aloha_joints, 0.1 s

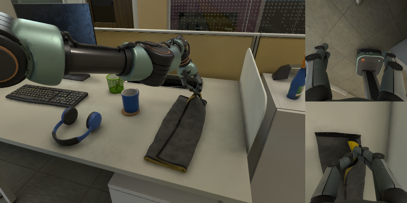R joints 11 71 48 45 -77 100, 312 -856 845, -14 -39 -91, -69 -62 37, 0, tips 0 -4 146, 12 2 146, -12 10 149. L joints 25 0 81 0 -106 90, 545 237 738, 0 0 -100, 0 -100 0, 126, tips 0 75 145, 12 -74 147, -12 -74 147. Torso joints 643. Camera -318 -329 1272, 77 -37 -52, -45 -89 -3
[0.433, 0.000, 1.419, -0.002, -1.852, 1.570, 1.00, 0.000, 0.075, 0.145, 0.012, -0.074, 0.147, -0.012, -0.074, 0.147, 0.184, 1.240, 0.834, 0.790, -1.353, 1.737, 0.00, 0.000, -0.004, 0.146, 0.012, 0.002, 0.146, -0.012, 0.010, 0.149, 0.643]

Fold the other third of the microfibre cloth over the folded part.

[0.432, 0.000, 1.420, -0.001, -1.852, 1.570, 1.00, 0.000, 0.075, 0.145, 0.012, -0.074, 0.147, -0.012, -0.074, 0.147, 0.212, 1.150, 0.879, 0.653, -1.310, 1.747, 0.00, 0.000, 0.005, 0.141, 0.012, -0.003, 0.144, -0.012, -0.002, 0.144, 0.643]
